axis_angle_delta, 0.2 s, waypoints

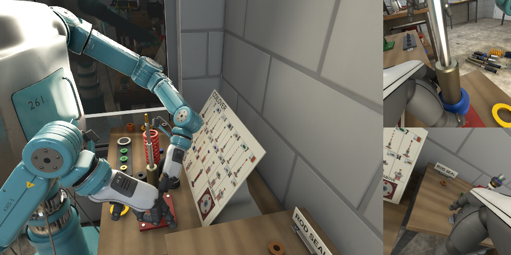R 439 -220 920, 0 14 -99, 100 -4 0, 72, tips 15 -12 123, 16 105 124, 6 44 74. L 404 -18 804, -50 -15 -85, -30 95 0, 33, tips 16 -13 125, 16 -80 125, 6 -44 68. Base. Camera 573 -535 1329, -10 85 -51, 99 12 0

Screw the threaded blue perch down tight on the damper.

right position: 0.0 0.0 0.0; gripper: 7.2; thumb: 0.0 0.0 0.0; index: 0.0 0.0 0.0; middle: 0.0 0.0 0.0
left position: 0.0 -0.1 0.0; rotation: 0.00 0.00 -1.00 19.5; gripper: 1.8; thumb: 0.2 -2.9 -0.6; index: 0.3 3.0 -0.7; middle: 0.0 0.0 -0.2
base: 0.0 0.0 0.0
